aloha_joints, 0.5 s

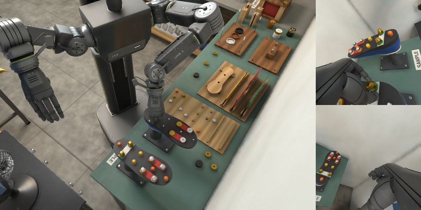R joints 6 122 25 100 -64 76 -158, 434 -368 476, 0 0 -100, 100 0 0, 81, tips 13 -10 103, 18 89 104, 3 90 105, -11 90 102, -24 88 86. L joints 115 13 -113 108 71 -54 77, 478 -72 198, -2 1 -100, -88 48 2, 14, tips 13 -21 105, 13 -58 105, 6 -37 55, -8 -34 50, -18 -33 45. Torso joints 661. Base. Camera 891 -315 1015, -47 30 -83, 52 85 2
[1.998, 0.235, -1.967, 1.882, 1.239, -0.936, 1.335, 0.17, 0.013, -0.021, 0.105, 0.013, -0.058, 0.105, 0.006, -0.037, 0.055, -0.008, -0.034, 0.050, -0.018, -0.033, 0.045, 0.099, 2.134, 0.431, 1.746, -1.124, 1.321, -2.753, 1.00, 0.013, -0.010, 0.103, 0.018, 0.089, 0.104, 0.003, 0.090, 0.105, -0.011, 0.090, 0.102, -0.024, 0.088, 0.086, 0.661, 0.000, 0.000, 0.000]

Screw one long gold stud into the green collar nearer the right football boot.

[2.126, -0.183, -2.087, 1.551, 1.682, -1.450, 2.291, 0.04, 0.013, -0.027, 0.105, 0.013, -0.051, 0.105, 0.005, -0.037, 0.062, -0.008, -0.034, 0.055, -0.018, -0.033, 0.049, 0.099, 2.133, 0.431, 1.748, -1.124, 1.320, -2.751, 1.00, 0.013, -0.010, 0.103, 0.018, 0.089, 0.104, 0.003, 0.090, 0.105, -0.011, 0.090, 0.102, -0.024, 0.088, 0.086, 0.662, 0.000, 0.000, 0.000]
